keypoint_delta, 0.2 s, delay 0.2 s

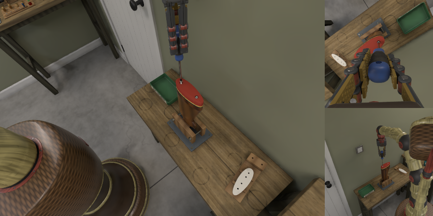R -3 311 380, 0 100 0, -9 0 100, 30. Base. Camera 813, -12 86 51, 99 13 0

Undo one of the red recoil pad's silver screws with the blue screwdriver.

R499494500492499531509499470 B500500500
